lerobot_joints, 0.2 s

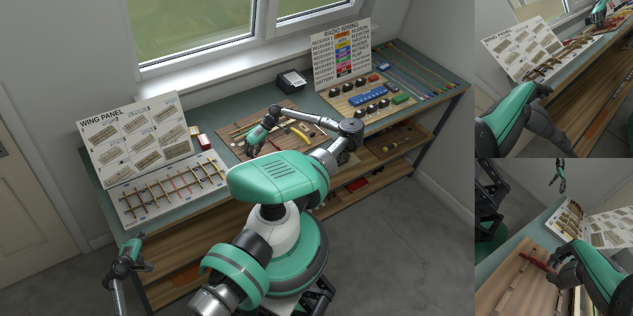R joints 87 107 -90 109 131 -66 -79, 347 -414 896, 1 7 -100, 38 92 7, 12, tips 15 34 125, 24 60 126, 7 60 126, -10 40 66, -22 39 60. L joints 48 85 -58 118 124 -36 -42, 423 205 873, -4 -36 -93, -62 74 -26, 96, tips 15 12 123, 21 -106 124, 4 -106 125, -13 -107 122, -28 -104 102. Torso joints 221. Base. Camera -156 567 2106, 34 -57 -75, -84 -55 4
{"right_j1.pos": 87.3, "right_j2.pos": 107.2, "right_j3.pos": -90.2, "right_j4.pos": 108.7, "right_j5.pos": 130.9, "right_j6.pos": -66.4, "right_j7.pos": -78.9, "right_grip.pos": 12, "right_thumb_x.pos": 14.7, "right_thumb_y.pos": 33.5, "right_thumb_z.pos": 124.6, "right_index_x.pos": 24.0, "right_index_y.pos": 59.9, "right_index_z.pos": 125.6, "right_middle_x.pos": 6.6, "right_middle_y.pos": 60.3, "right_middle_z.pos": 125.9, "right_ring_x.pos": -9.8, "right_ring_y.pos": 40.0, "right_ring_z.pos": 66.2, "right_little_x.pos": -21.5, "right_little_y.pos": 38.6, "right_little_z.pos": 59.7, "left_j1.pos": 48.5, "left_j2.pos": 85.2, "left_j3.pos": -57.9, "left_j4.pos": 118.1, "left_j5.pos": 124.2, "left_j6.pos": -36.0, "left_j7.pos": -42.4, "left_grip.pos": 100, "left_thumb_x.pos": 15.0, "left_thumb_y.pos": 12.0, "left_thumb_z.pos": 123.1, "left_index_x.pos": 21.1, "left_index_y.pos": -105.7, "left_index_z.pos": 124.2, "left_middle_x.pos": 4.0, "left_middle_y.pos": -106.2, "left_middle_z.pos": 125.3, "left_ring_x.pos": -12.5, "left_ring_y.pos": -106.9, "left_ring_z.pos": 121.5, "left_little_x.pos": -28.1, "left_little_y.pos": -104.4, "left_little_z.pos": 102.2, "t1.pos": 221.5, "forward.pos": 0.0, "left.pos": 0.0, "turn_left.pos": 0.0}

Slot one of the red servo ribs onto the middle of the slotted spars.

{"right_j1.pos": 86.8, "right_j2.pos": 106.8, "right_j3.pos": -91.2, "right_j4.pos": 108.5, "right_j5.pos": 131.0, "right_j6.pos": -65.2, "right_j7.pos": -79.9, "right_grip.pos": 12, "right_thumb_x.pos": 14.8, "right_thumb_y.pos": 33.7, "right_thumb_z.pos": 124.6, "right_index_x.pos": 24.0, "right_index_y.pos": 59.9, "right_index_z.pos": 125.6, "right_middle_x.pos": 6.6, "right_middle_y.pos": 60.9, "right_middle_z.pos": 125.9, "right_ring_x.pos": -9.9, "right_ring_y.pos": 40.1, "right_ring_z.pos": 65.6, "right_little_x.pos": -21.3, "right_little_y.pos": 38.6, "right_little_z.pos": 59.8, "left_j1.pos": 48.4, "left_j2.pos": 85.3, "left_j3.pos": -57.9, "left_j4.pos": 118.1, "left_j5.pos": 124.3, "left_j6.pos": -36.0, "left_j7.pos": -42.5, "left_grip.pos": 100, "left_thumb_x.pos": 15.0, "left_thumb_y.pos": 12.0, "left_thumb_z.pos": 123.1, "left_index_x.pos": 21.1, "left_index_y.pos": -105.7, "left_index_z.pos": 124.2, "left_middle_x.pos": 4.0, "left_middle_y.pos": -106.2, "left_middle_z.pos": 125.3, "left_ring_x.pos": -12.5, "left_ring_y.pos": -106.9, "left_ring_z.pos": 121.5, "left_little_x.pos": -28.1, "left_little_y.pos": -104.4, "left_little_z.pos": 102.2, "t1.pos": 221.5, "forward.pos": -0.1, "left.pos": -0.1, "turn_left.pos": 0.0}
